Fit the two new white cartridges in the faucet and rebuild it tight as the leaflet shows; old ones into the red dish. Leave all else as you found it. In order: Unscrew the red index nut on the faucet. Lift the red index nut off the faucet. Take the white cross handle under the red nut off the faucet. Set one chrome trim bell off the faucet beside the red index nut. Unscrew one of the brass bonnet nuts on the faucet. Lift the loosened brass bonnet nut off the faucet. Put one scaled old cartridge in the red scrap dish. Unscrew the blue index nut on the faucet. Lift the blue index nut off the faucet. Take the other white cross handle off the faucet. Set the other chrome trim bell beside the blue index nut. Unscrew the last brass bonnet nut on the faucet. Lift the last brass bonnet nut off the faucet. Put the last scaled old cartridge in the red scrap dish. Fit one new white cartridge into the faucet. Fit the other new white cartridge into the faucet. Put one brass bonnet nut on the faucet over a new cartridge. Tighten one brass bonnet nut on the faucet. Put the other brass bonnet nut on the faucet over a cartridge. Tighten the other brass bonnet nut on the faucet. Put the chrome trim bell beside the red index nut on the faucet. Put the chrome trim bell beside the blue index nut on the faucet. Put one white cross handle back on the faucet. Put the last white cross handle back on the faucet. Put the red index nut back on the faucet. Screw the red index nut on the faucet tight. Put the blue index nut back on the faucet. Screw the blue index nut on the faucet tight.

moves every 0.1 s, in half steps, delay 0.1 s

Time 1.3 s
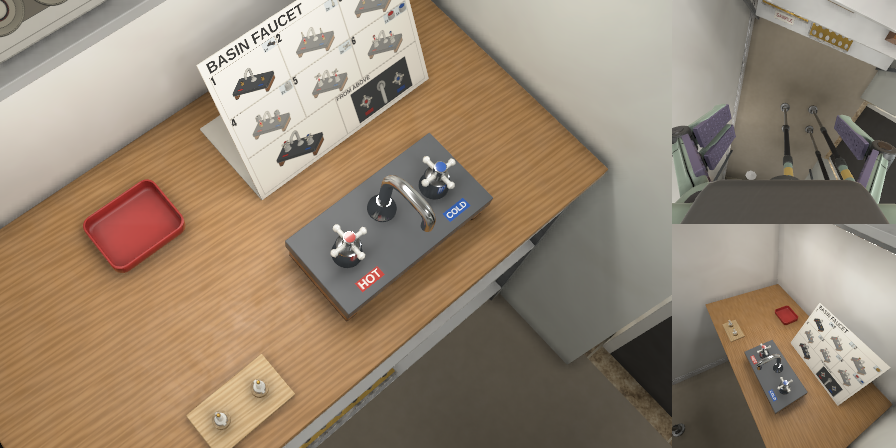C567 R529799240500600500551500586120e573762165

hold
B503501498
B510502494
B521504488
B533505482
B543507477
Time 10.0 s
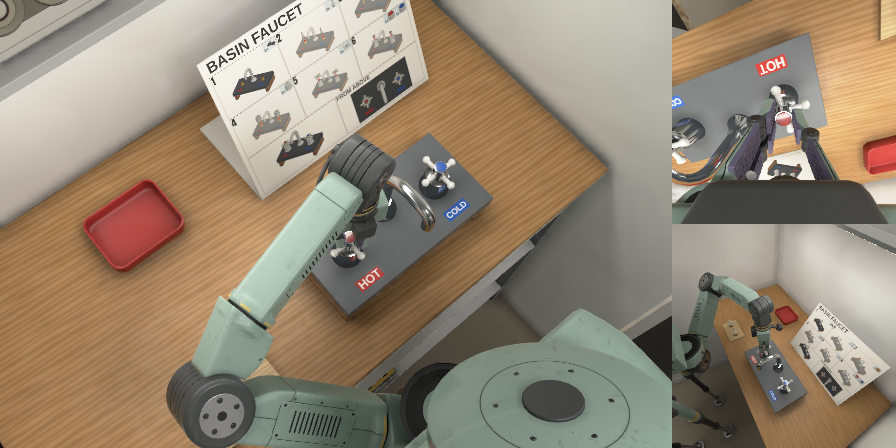C567 R521793367500600499415500447021e473754293

R499500503502388499500e499502498
R499500503500390500500e500500500
R499500503500390500500e498502501
R499500503501386502500e500500500
R499500503501388502500e509486491
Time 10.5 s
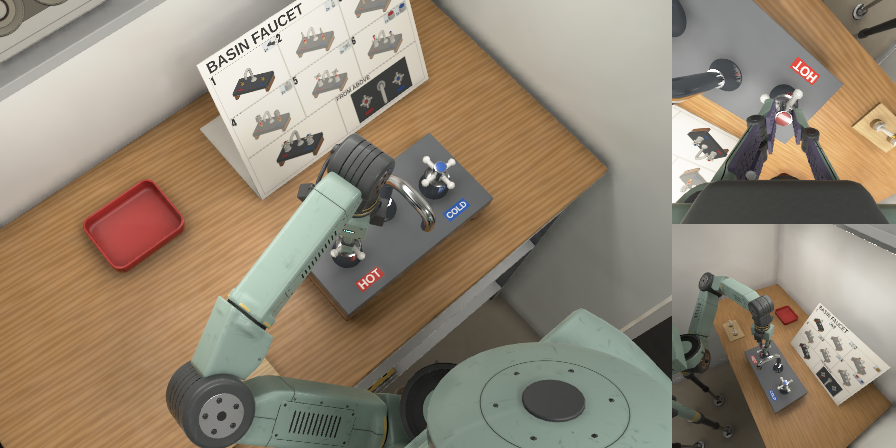C567 R521793367500600500497500400021e474754293

R499500503500396500500
R498500501500434500500
R498500501501472502500
hold
hold
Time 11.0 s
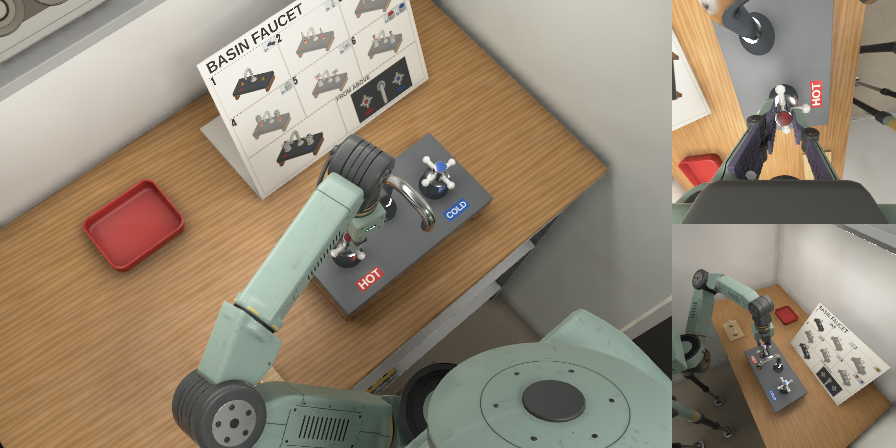C567 R521793367500600500554500416021e477748290

R498500501500500500510
R498500501500504500500
R498500501500516500500
R500500500503534501500e483526515
R500500500503566501500
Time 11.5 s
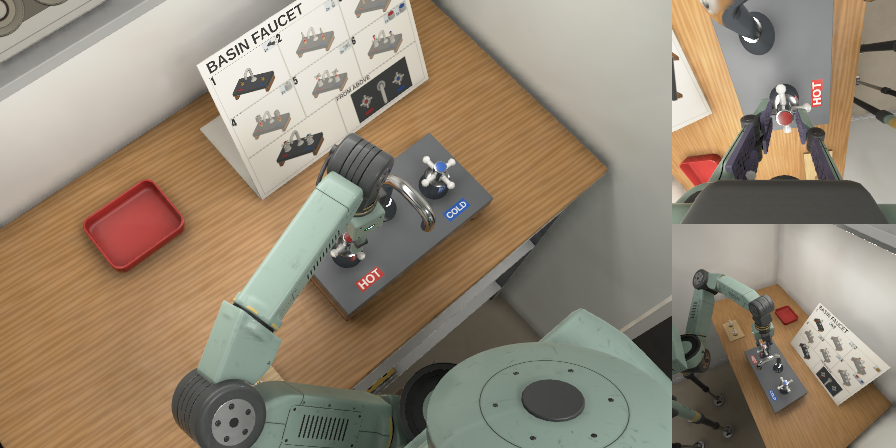C567 R521793367500600499548499412031e476751291

R500500500500596500500
R500500500498610501500e467566548
R501500502500612500500e476552540
R500502500500612500500e489530523
R500500500500612500500e500504504
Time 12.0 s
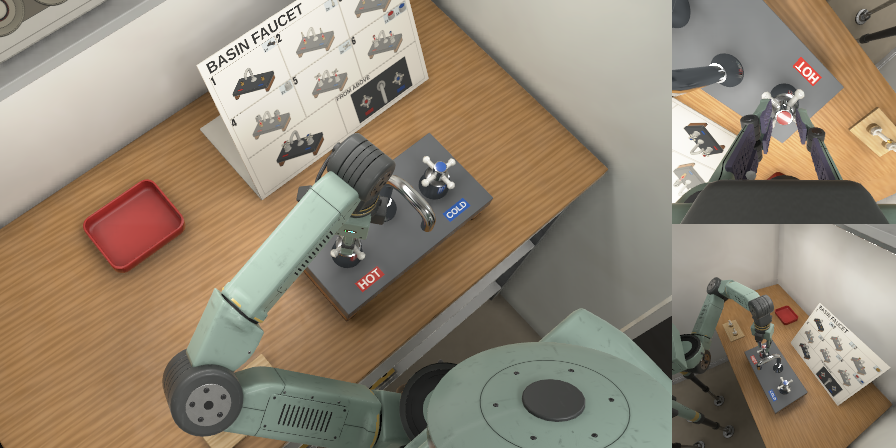C567 R521793367500600500465500406031e469763300

R500500500500612500500e502498499
R500500500500614500500e501496497
R500500500500612500500e500498500
R500500500500610500500e499502503
R500500500500612500500e500500500
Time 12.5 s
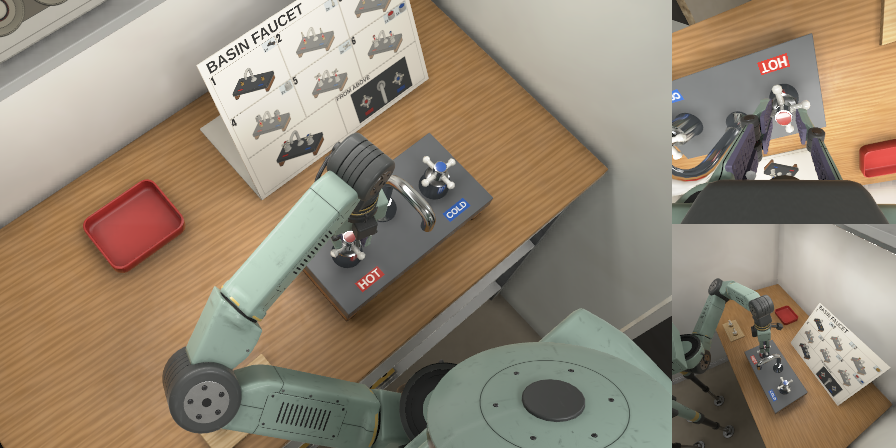C567 R521793367500600500402500478031e469763300

R500500500500612500500e499500498
R500500500500614500500e501496497
R500500500500612500500e499500498
R500500500500612500500e502494495
R500500500502612499500e499502498
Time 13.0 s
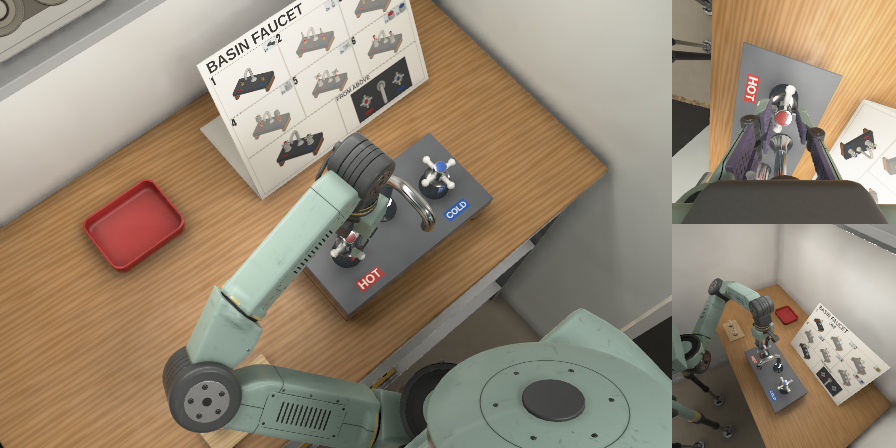C567 R521793367500600500429500570031e470763299

R500500500500610500500e498504501
R500500500500610500500e498502501
R500500500500612500500e500500500
R500500500500612500500e501494493
R500500500500614500500e500500500
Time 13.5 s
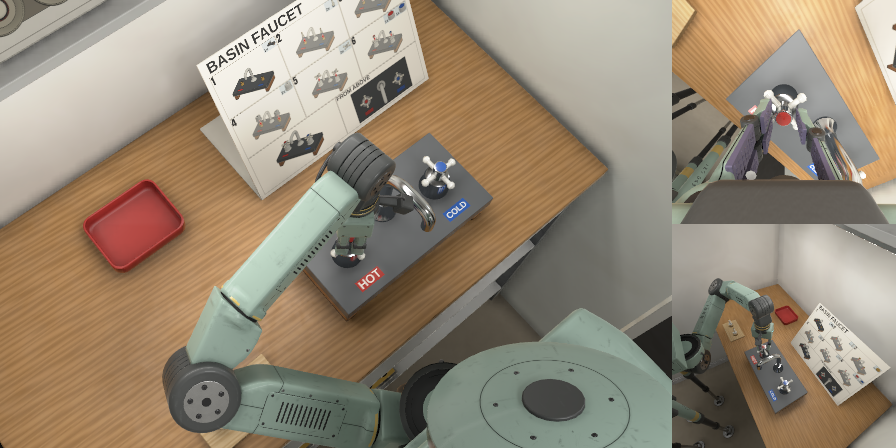C567 R521793367500600500519500598031e469763299

R500500500500612500500e499504503
R500500500500614500500e499504503
R500500500500614500500e500500500
R500498500500614500500e503492497
R500500500500612500500e497506503
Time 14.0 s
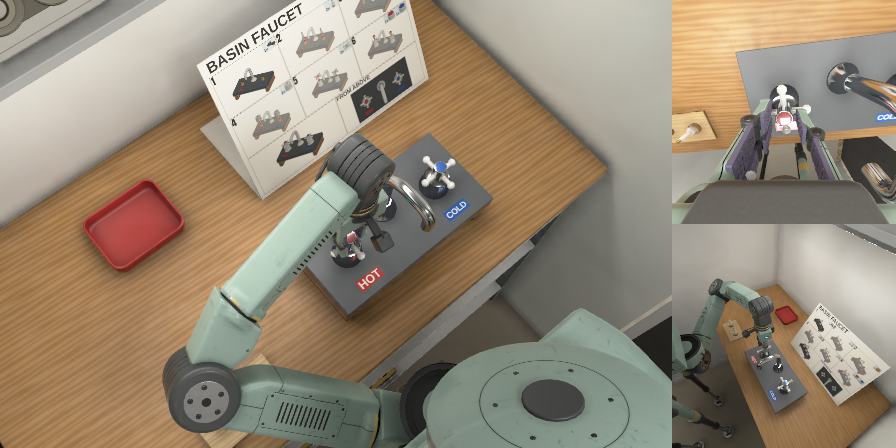C567 R521793367500600500593500538031e469763299

R500500500500612500500e494516511
R500502500500604500500e492524517
R500500500500570500500
hold
hold
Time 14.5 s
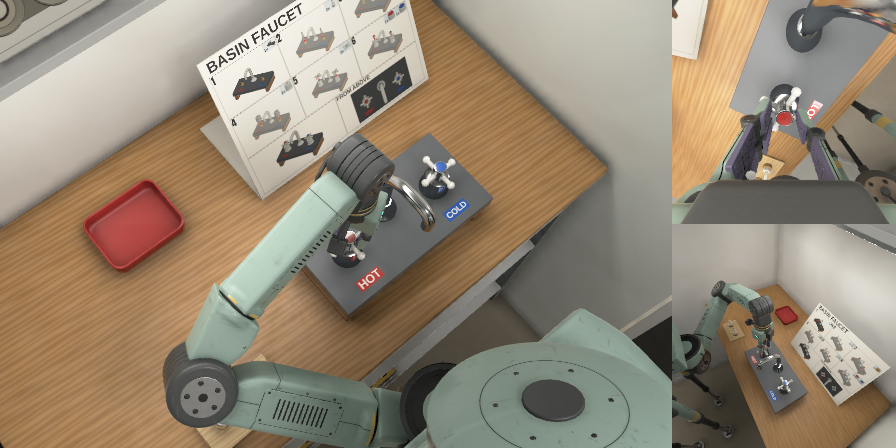C567 R521793367500600500592500460031e468767303

hold
R500502500500498500480
R500500500500496500500
R500500500500484500500
R500500500500466500500e507476481
R498500501500434500500
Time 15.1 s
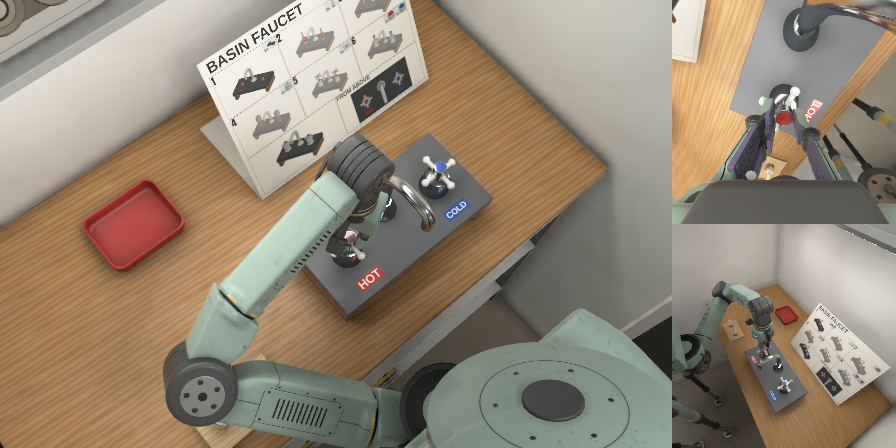C567 R521793367500600500594500467021e469765301

R498500501500406500500e525440458
R498500501500390500500
R498500501500388500500e523456469
R498500501500388500500e507486492
R498500501500388500500e500500500
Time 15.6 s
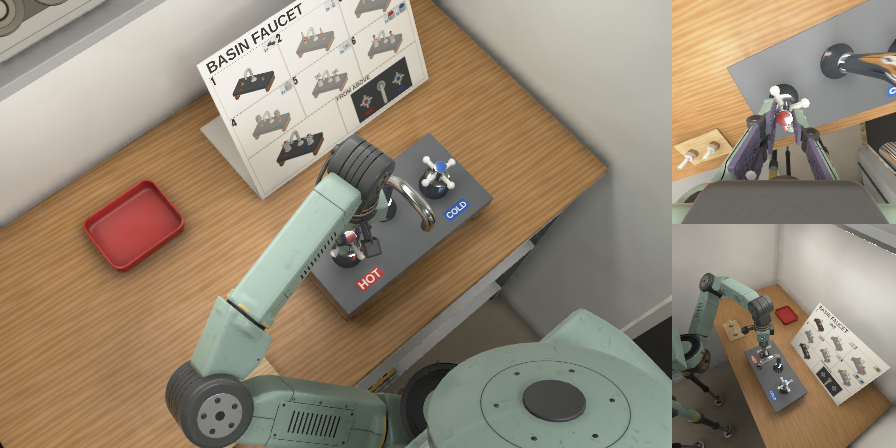C567 R521793367500600500587500549021e473754293

R498500501500386500500e497504503
R498500501500386500500e500500500
R498500501500386500500e504496498
R498500501500388500500e504496498
R498500501500386500500e499504503
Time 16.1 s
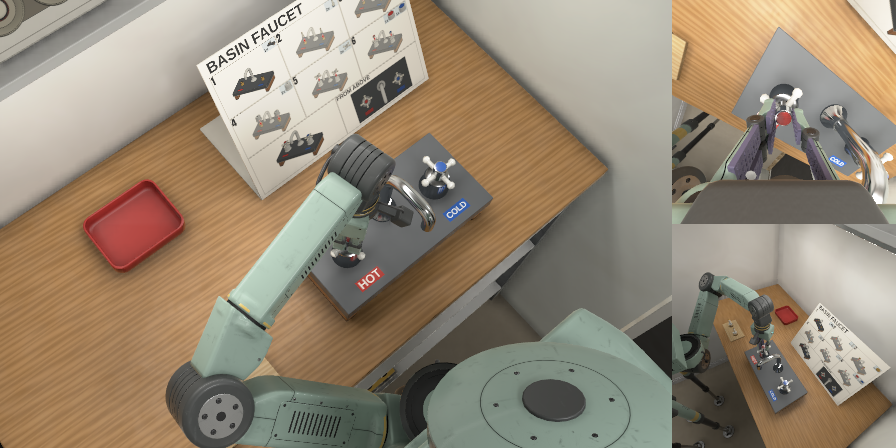C567 R521793367500600500506500600021e474754293

R498500501500388500500e497504503
R500500500500390500500e503496497
R500500500500388500500e502496499
R500500500500386500500e500498500
R500500500500386500500e499502503
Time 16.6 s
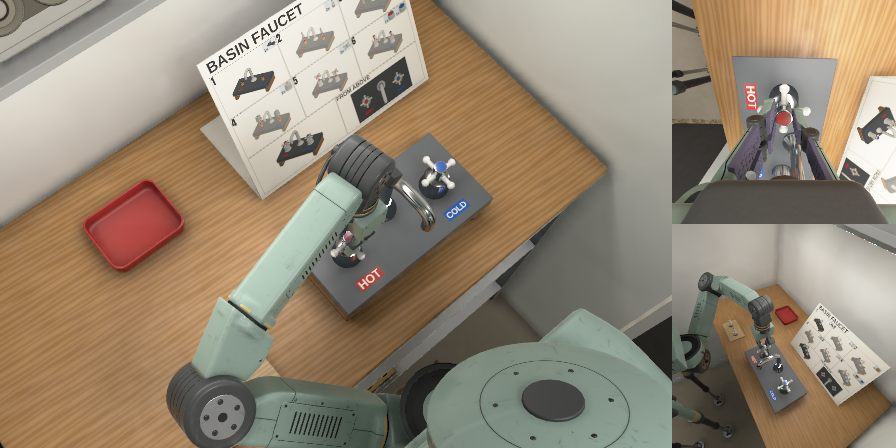C567 R521793367500600500420500560021e474754293

R500500500500388500500e497506503
R500500500500386500500e499504503
R500500500500386500500e503494497
R500500500500388500500e501496497
R500500500500388500500e500500500
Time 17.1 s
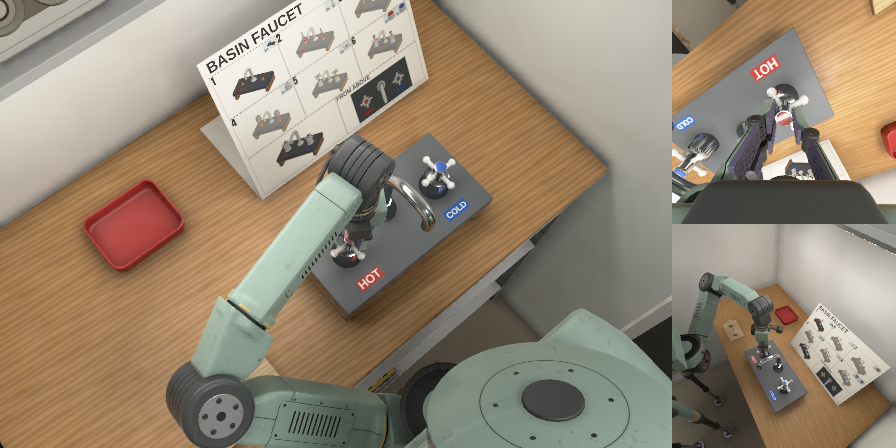C567 R521793367500600500406500466021e474754293

R500500500500386500500e499502503
R500500500500388500500e497506503
R500500500500386500500e498504501
R500500500500388500500e503496497
R500500500500386500500e506488493
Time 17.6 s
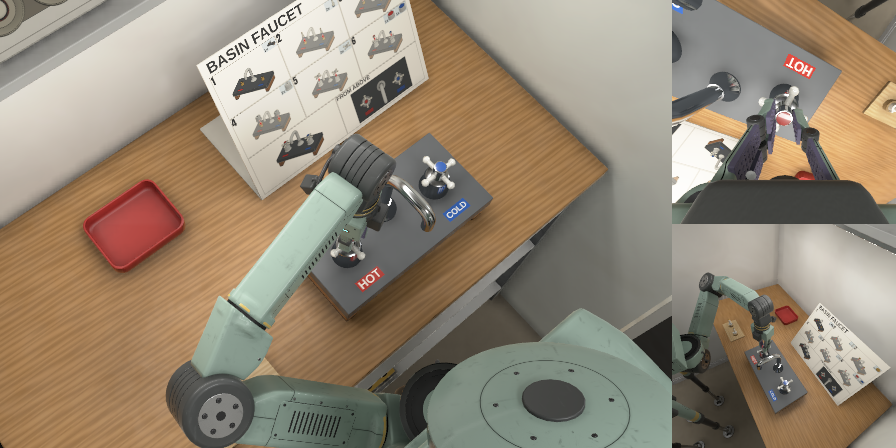C567 R521793367500600500478500402021e474754293

R498500501500390500500e507486490
R498500501500396500500e512480488
R498500501500430500500
hold
hold
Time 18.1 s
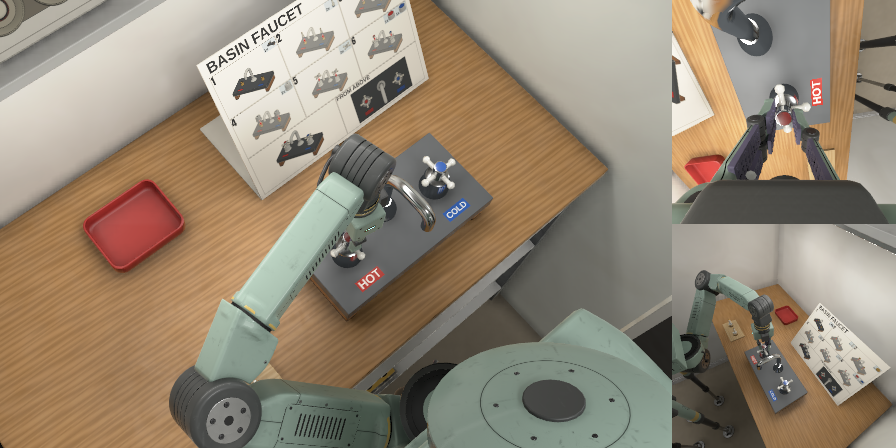C567 R521793367500600500554500416021e476750291

hold
R498500501500502500510
R498500501500504500500
R498500501500516500500
R500500500500534500500
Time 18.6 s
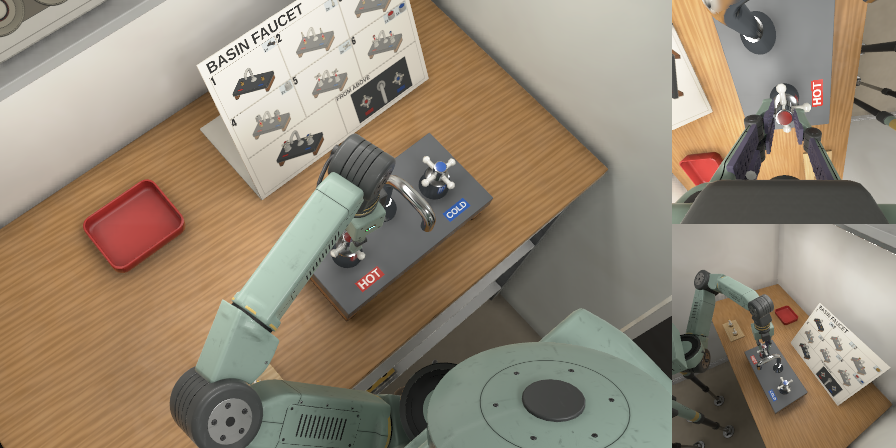C567 R521793367500600500551500414031e476750291

R502500499500566500500e473546528
R502500499500594500500
R500500500500608500500
R500500500500614500500e481542531
R500500500500612500500e496512511
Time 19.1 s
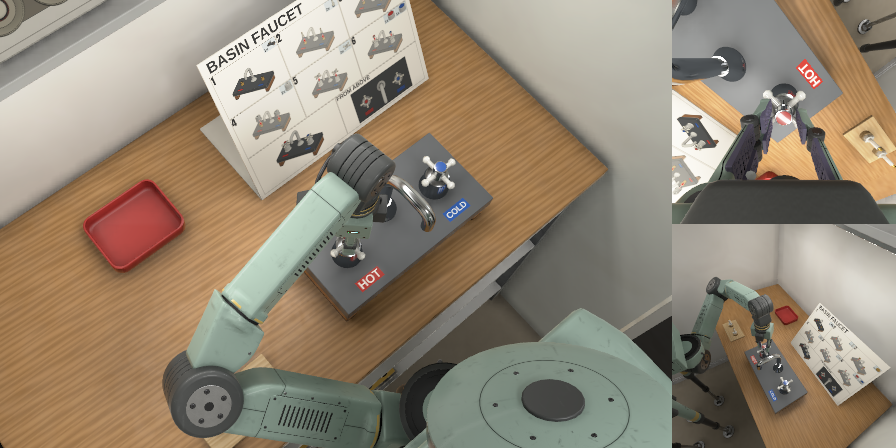C567 R521793367500600500475501403031e469763299

R500500500498612501500e500498500
R500500500500610500500e499502503
R500500500500612500500e500500500
R500502500500612500500e501498497
R500500500500612500500e501496497
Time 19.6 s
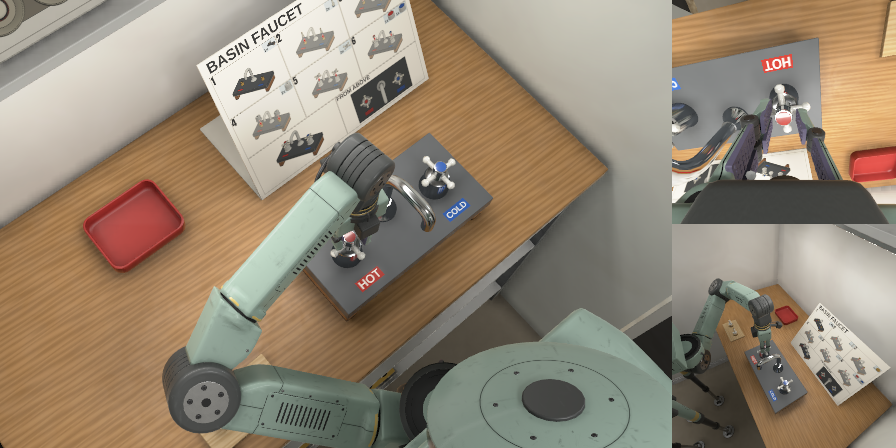C567 R521793367500600500405500468031e469763299

R500500500500612500500e500500500
R500500500500612500500e497506503
R500500500500612500500e500500500
R500500500500612500500e501496497
R500500500500612500500e501496497
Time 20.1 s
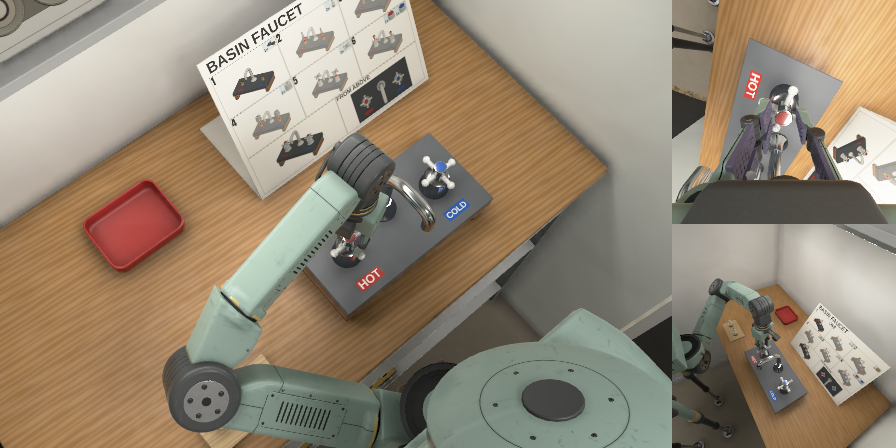C567 R521793367500600500422500562031e469763300

R500500500500612500500e500500500
R500500500500612500500e500496496
R500500500500612500500e499500498
R500500500500614500500e498504501
R500500500500612500500e498504501
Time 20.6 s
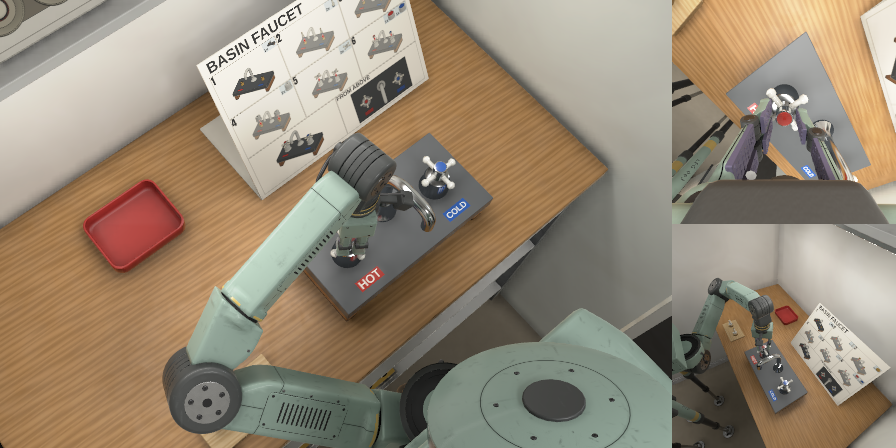C567 R521793367500600500510500600031e469763300

R500500500500610500500e500500500
R500500500500614500500e502494495
R500500500500612500500e500500500
R500500500500610500500e499504503
R500500500500610500500e499504503
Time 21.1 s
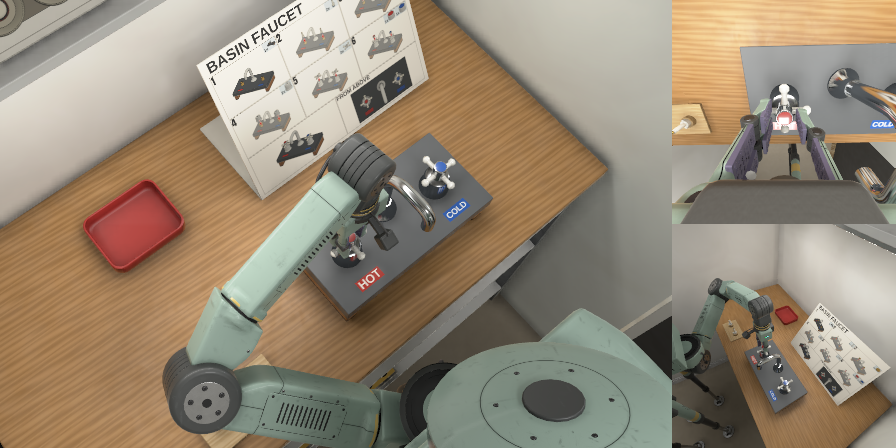C567 R521793367500600500588500547031e469763300

R500500500500614500500e500502500
R500500500500614500500e496512511
R500500500500604500500
R500500500500566500500
R500500500500526500500
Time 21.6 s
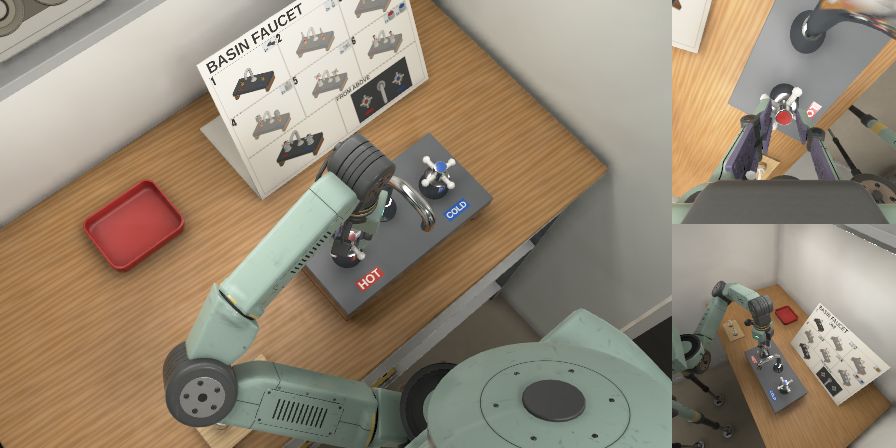C567 R521793367500600500592500462031e468769304

R500500500
hold
R500500500500500500480
R500500500500498500500
R500500500500496500500
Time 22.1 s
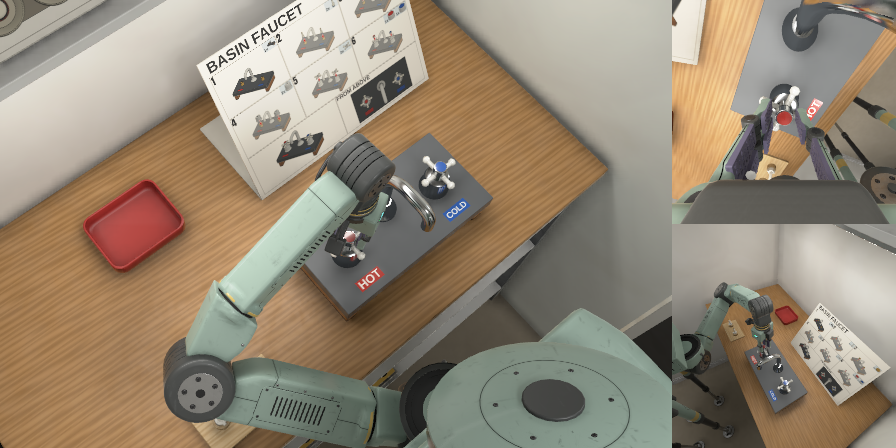C567 R521793367500600500592500460024e468769304

R500500500500484500500
R498500501500466500500e507476481
R498500501500434500500
R498500501500406500500e524438456
R498500501498390501500
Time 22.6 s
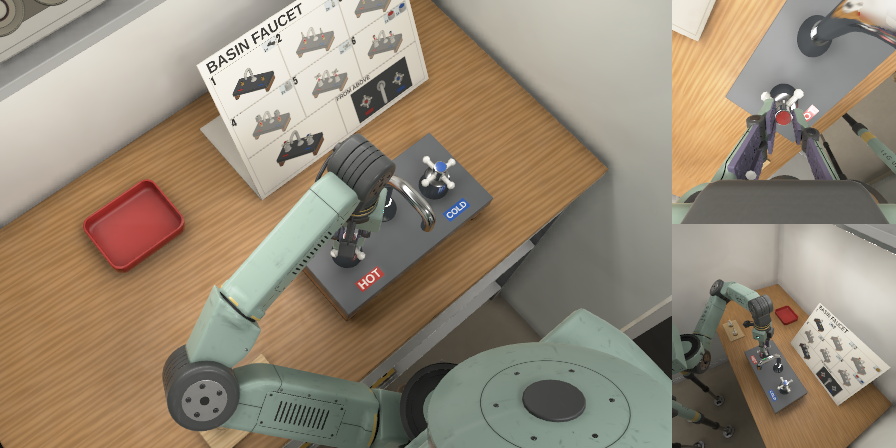C567 R521793367500600500600500502021e470761298

R498500501498388501500e526446466
R498500501500388500500e517468479
R498500501501386502500e506488493
R498500501501386502500e502498499
R497500499498384501500e500500500
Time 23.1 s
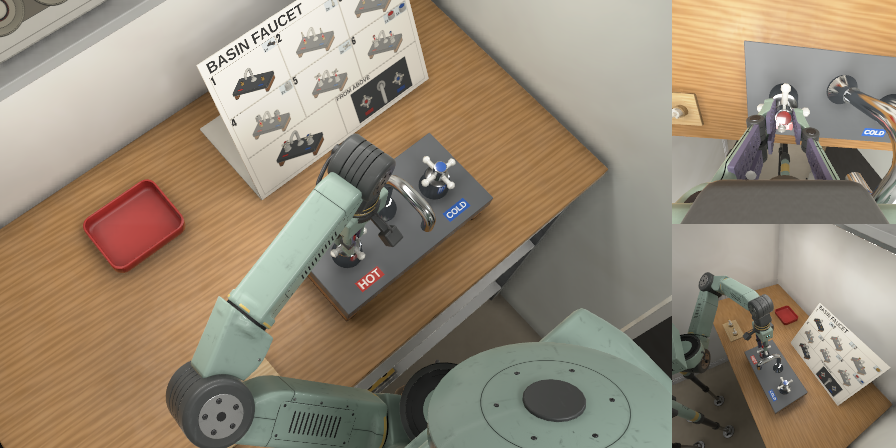C567 R521793367500600500554500584021e473754293

R497500499498386501500e502498499
R497500499500386500500e499502503
R497500499500386500500e502498499
R497500499498388501500e500500500
R499500498498386501500e500500500
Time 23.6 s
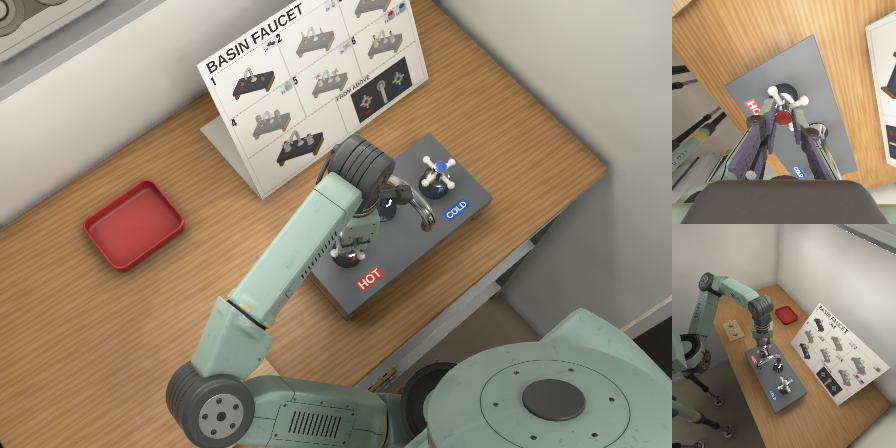C567 R521793367500600500459500591021e474754293

R499500498498386501500e498500501
R499500498500386500500e502498499
R499500498500386500500e498502501
R499500498500386500500e502498499
R499500498500386500500e500500500
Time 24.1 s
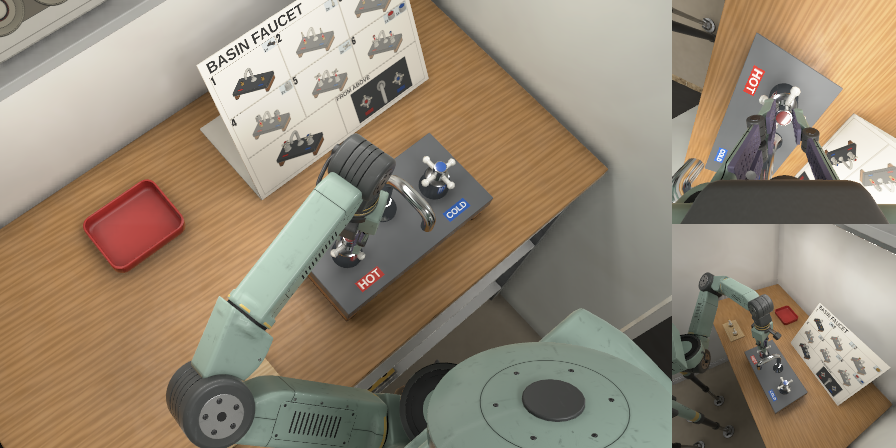C567 R521793367500600500401500516021e474754293

R499500498499386498500e500502500
R499500498499388498500e498504501
R500500500500388500500e502498499
R500500500500388500500e499502503
R500500500500388500500e500498500
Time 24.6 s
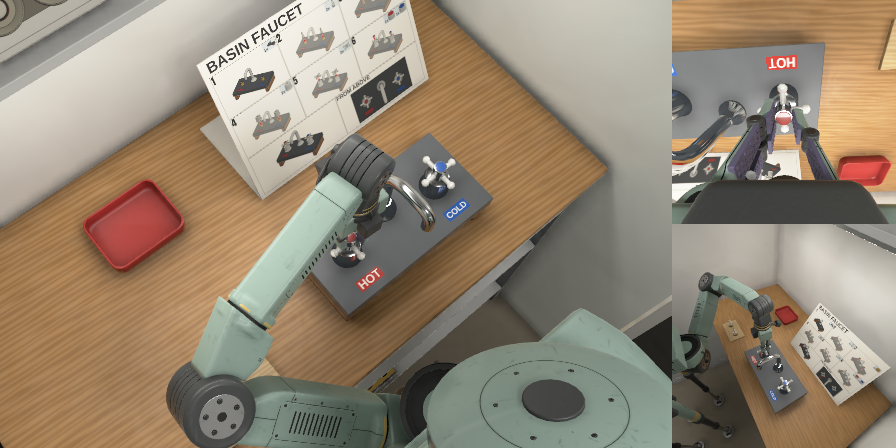C567 R521793367500600500434500425021e474754293

R500500500500388500500e498502501
R500500500500386500500e500500500
R500500500500386500500e500502500
R500500500500388500500e511480486
R500500500500394500500e519468480
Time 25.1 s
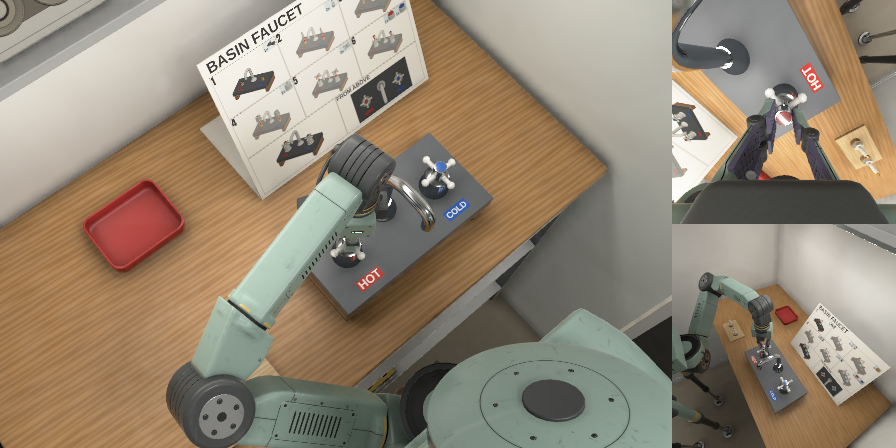C567 R521793367500600500527500404021e474753292

R500500500500432500500
R498500501500472500500
Re498502501
hold
hold
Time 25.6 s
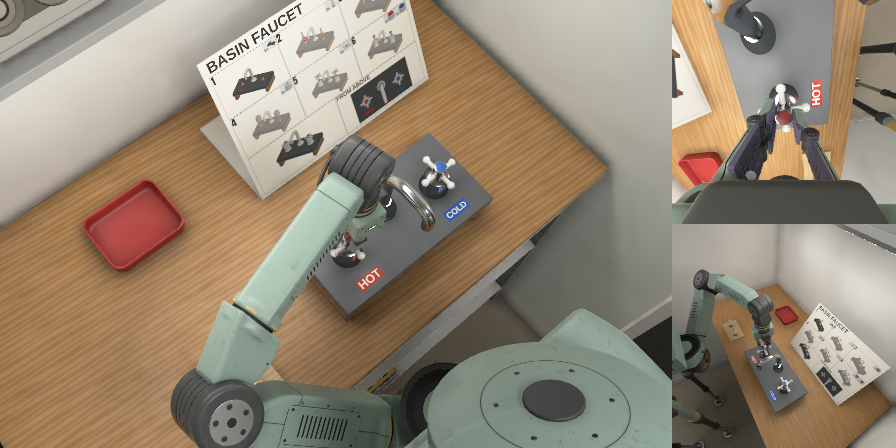C567 R521793367500600500554500416021e476750290

R498500501500502500510
R498500501500504500500
R500500500500516500500
R502500499500534500500
R502500499500566500500
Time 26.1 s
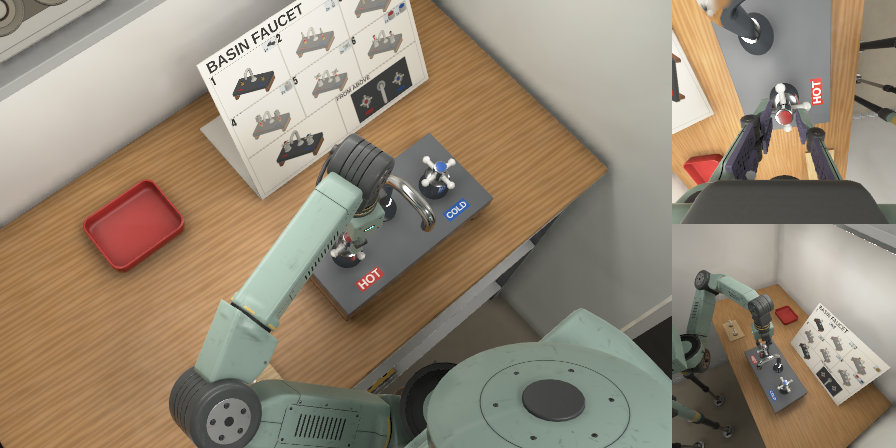C567 R521793367500600500545500410031e475752291

R500500500500594500500e468560541
R500500500500610500500
R500502500500612500500e481546535
R500502500500612500500e493518514
R500500500500610500500e502496499
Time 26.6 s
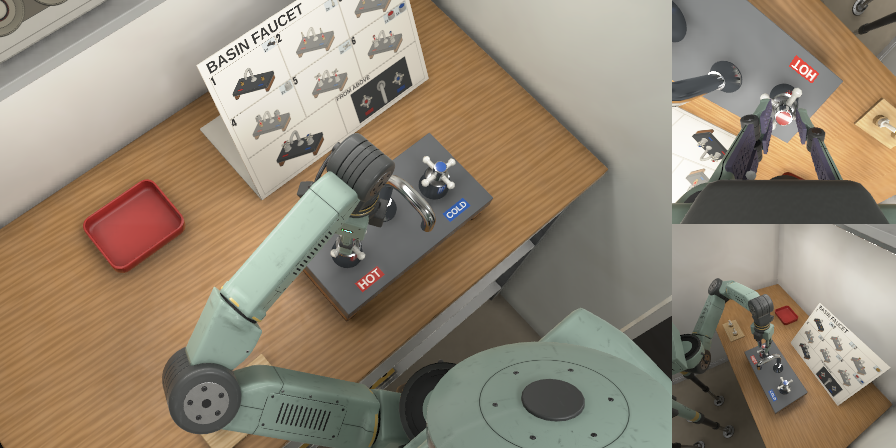C567 R521793367500600500455500410031e469763299

R500500500500612500500e502496499
R500500500500614500500e499502503
R500500500500614500500e499502503
R500500500500610500500e503494497
R500500500500610500500e503494497
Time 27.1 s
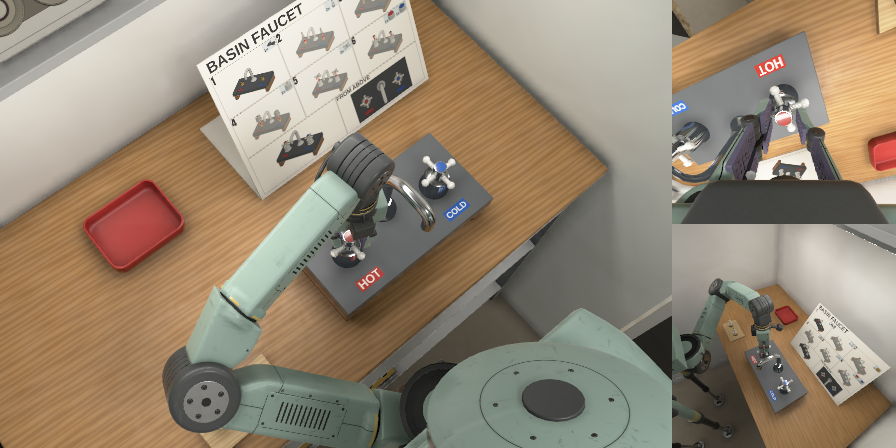C567 R521793367500600500401500488031e469763299

R500500500500612500500e498502501
R500500500502612499500e496510506
R500500500502612499500e498504501
R500500500500614500500e503494497
R500500500500604500500e503494497
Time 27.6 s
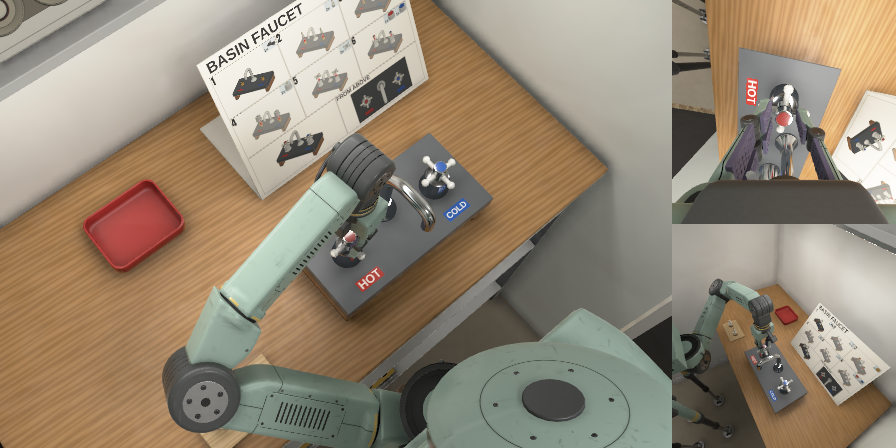C567 R521793367500600500435500576031e469763300

R500500500500570500500
hold
R500500500500504500500
hold
R500500500500500500480
hold
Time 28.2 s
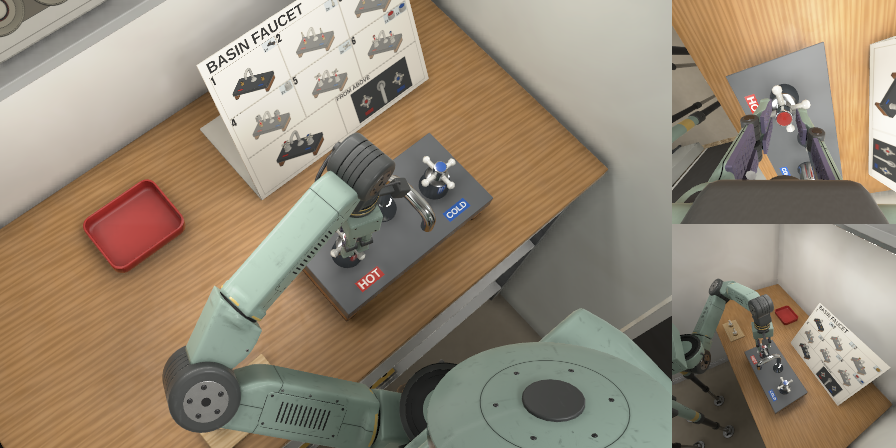C567 R521793367500600500462500592031e469764300

R500500500500496500500
R500500500500484500500
R500500500500466500500
R500500500500434500500
R500500500500406500500
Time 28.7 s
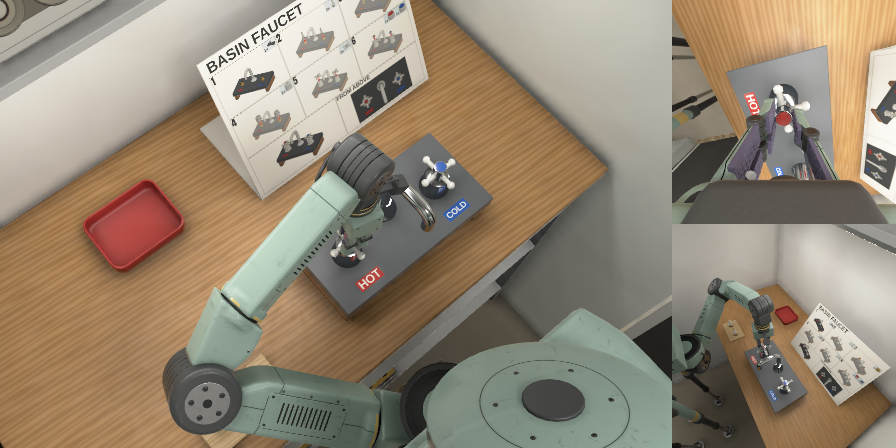C567 R521793367500600500447500585021e471759297

R500500500500392500500e523454469
R500500500500388500500e509484491
R500500500500386500500e503498501
R500500500500390500500e498504505
R500500500500388500500e500498500
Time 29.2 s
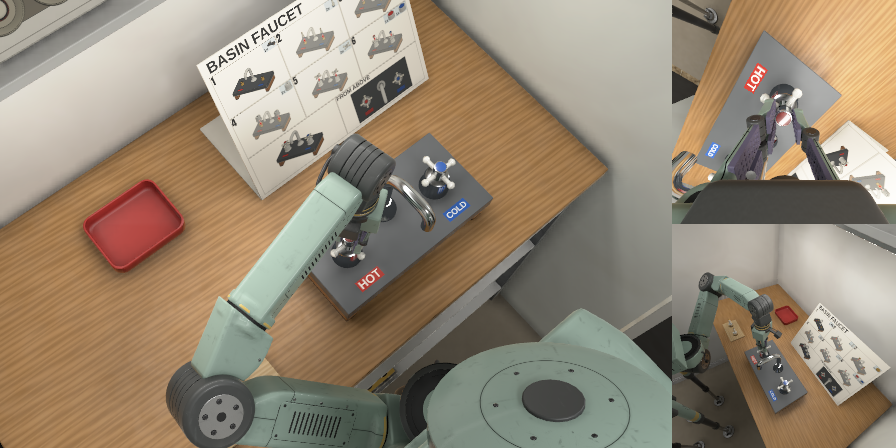C567 R521793367500600500400500505021e474754293

R500500500499386498500e503494497
R500500500500386500500e503496497
R500500500500388500500e499504503
R500500500500388500500e498504501
R500500500500386500500e497504503
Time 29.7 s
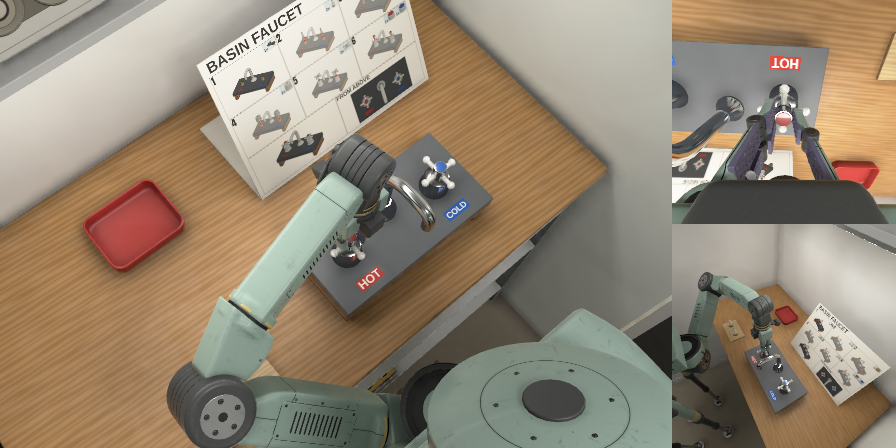C567 R521793367500600500441500420021e474754293

R500500500500386500500e500498500
R500500500500386500500e503494497
R500500500500388500500e507488492
R498498501500394500500e512482488
R498492501500432500500
